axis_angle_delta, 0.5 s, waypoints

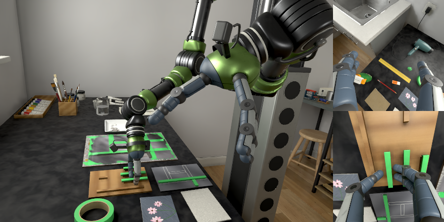R 397 63 27, 0 0 -100, 0 -100 0, 21, tips 0 -20 146, 12 18 147, -12 19 147. L 376 479 367, 58 40 -71, 57 -82 0, 126, tips 0 75 145, 12 -74 147, -12 -74 147. Base. Camera 501 760 486, -26 -92 -29, -96 26 6

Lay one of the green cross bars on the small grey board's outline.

right position: 0.0 0.1 -0.1; gripper: 0.0; thumb: 0.0 0.9 0.0; index: 0.0 -1.1 0.0; middle: 0.0 -1.1 0.0
left position: 0.0 0.0 0.0
